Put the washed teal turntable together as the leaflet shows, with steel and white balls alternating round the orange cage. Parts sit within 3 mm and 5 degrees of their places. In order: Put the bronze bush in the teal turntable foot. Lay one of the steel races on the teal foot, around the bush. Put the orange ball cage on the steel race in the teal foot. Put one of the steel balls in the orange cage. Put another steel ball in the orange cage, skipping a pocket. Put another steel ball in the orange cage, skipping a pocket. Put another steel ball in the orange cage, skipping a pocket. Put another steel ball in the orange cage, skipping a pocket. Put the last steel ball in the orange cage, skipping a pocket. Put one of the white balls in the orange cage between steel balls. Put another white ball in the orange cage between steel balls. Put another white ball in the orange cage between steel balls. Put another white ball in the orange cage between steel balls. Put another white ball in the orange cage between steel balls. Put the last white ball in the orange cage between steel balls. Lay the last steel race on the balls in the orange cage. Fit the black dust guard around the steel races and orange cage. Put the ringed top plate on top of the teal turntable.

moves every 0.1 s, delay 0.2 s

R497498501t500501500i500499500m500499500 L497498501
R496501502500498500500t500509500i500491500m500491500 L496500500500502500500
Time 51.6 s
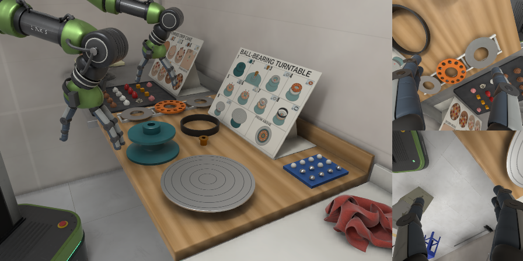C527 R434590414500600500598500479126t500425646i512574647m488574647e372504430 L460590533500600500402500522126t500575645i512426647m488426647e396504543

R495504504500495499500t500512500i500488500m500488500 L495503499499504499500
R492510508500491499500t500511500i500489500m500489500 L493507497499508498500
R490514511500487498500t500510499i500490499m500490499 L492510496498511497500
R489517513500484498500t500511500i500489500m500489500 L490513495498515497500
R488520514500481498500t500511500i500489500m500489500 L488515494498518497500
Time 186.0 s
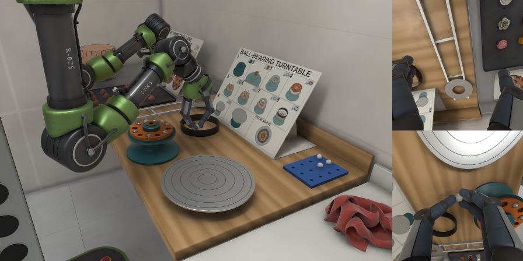C527 R496601459501600500409500460004t500489645i512511647m488509646e434580389 L459599562500600499483501599126t500586639i512415640m488415640e396576500

R436494514500494501500
R436496515501493501500
R436498516501493501500
R439502515500493501500
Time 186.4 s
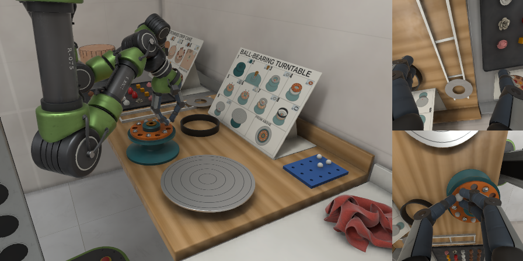C527 R474598464501600500412500453004t500489645i512511647m488509646e433579382 L459599562500600499483501599126t500586639i512415640m488415640e396576500

R444506515500493501500
R459512511500494501500
R474517508500496501500
R487518504500498501500
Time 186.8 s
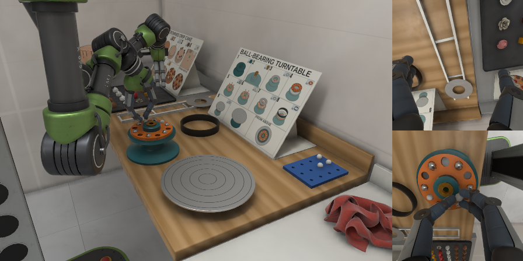C527 R453599469501600500416501445004t500489645i512511647m488509646e438579381 L459599562500600499483501599126t500586639i512415640m488415640e396576500

R494516501
R498510499
R499505499
hold
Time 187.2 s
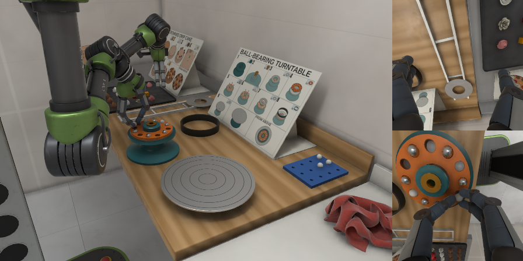C527 R449605471500600500418500443004t500489645i512511647m488509646e439579380 L459599562500600499483501599126t500586639i512415640m488415640e396576500

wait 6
R500500499
hold
hold
hold
Rt500504499i500495498m500498499
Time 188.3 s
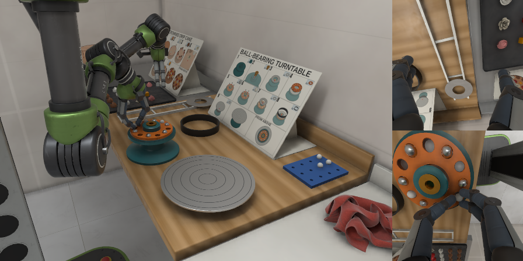C527 R449606471500600500418500443004t500489645i512511647m488509646e439579379 L459599562500600499483501598126t500586639i512415640m488415640e396576500

Rt500499500i500499500m500499500
Rt500499500i500502500m500502500
Rt500498500i500503500m500503500
Rt500497500i500504500m500505500
hold
